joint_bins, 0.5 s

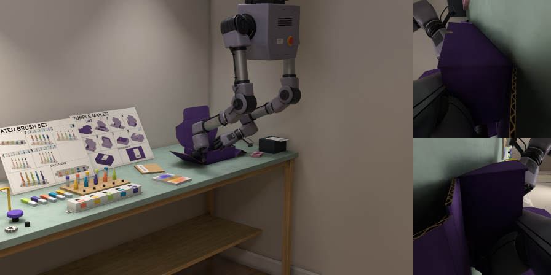R joints -14 -6 81 66 -40 -156, 381 -88 21, 78 3 -62, -1 100 3, 0, tips 16 45 120, 21 58 124, 5 58 124, -12 57 121, -30 58 109. L joints -16 1 82 81 -39 -163, 371 135 28, 82 -3 -57, 0 100 -5, 0, tips 14 -36 110, 21 -48 110, 5 -45 63, -12 -43 55, -28 -40 51. Torso joints 751. Base. Camera -1495 2268 693, 63 -76 -19, -77 -64 0

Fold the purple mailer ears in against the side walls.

128 128 128 128 128 128 0 131 148 114 127 116 122 128 122 125 128 126 127 128 127 128 127 128 130 126 128 130 0 122 152 145 130 109 146 128 128 128 128 128 128 128 128 128 128 128 128 128
